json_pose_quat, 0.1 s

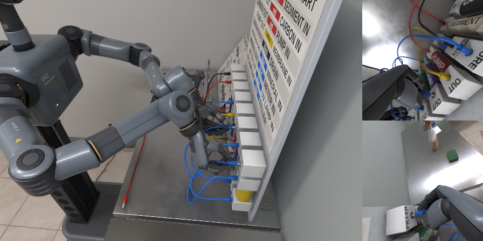R 741 -262 275, 87 15 -48, -24 -72 -65, 3, tips 15 38 123, 25 60 126, 6 56 124, -13 48 120. L 735 -115 276, 88 -46 -13, 16 4 99, 4, tips 15 -37 123, 25 -59 126, 6 -56 124, -13 -50 121. Base. Camera 663 -668 791, -10 74 -67, 99 10 -3
{"right": {"position": [0.741, -0.262, 0.275], "rotation": [0.247, -0.811, 0.282, -0.448], "gripper": 0.003, "thumb": [0.015, 0.038, 0.123], "index": [0.025, 0.060, 0.126], "middle": [0.006, 0.056, 0.124], "ring": [-0.013, 0.048, 0.120]}, "left": {"position": [0.735, -0.115, 0.276], "rotation": [0.583, 0.619, 0.425, 0.312], "gripper": 0.004, "thumb": [0.015, -0.037, 0.123], "index": [0.025, -0.059, 0.126], "middle": [0.006, -0.056, 0.124], "ring": [-0.013, -0.050, 0.121]}, "base": [0.000, 0.000, 0.000]}

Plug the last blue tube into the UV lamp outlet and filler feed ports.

{"right": {"position": [0.743, -0.262, 0.274], "gripper": 0.000, "thumb": [0.020, 0.063, 0.112], "index": [0.023, 0.041, 0.118], "middle": [0.006, 0.049, 0.121]}, "left": {"position": [0.738, -0.115, 0.276], "rotation": [0.582, 0.619, 0.425, 0.311], "gripper": 0.000, "thumb": [0.020, -0.064, 0.112], "index": [0.023, -0.040, 0.118], "middle": [0.006, -0.048, 0.121], "ring": [-0.013, -0.051, 0.121]}}
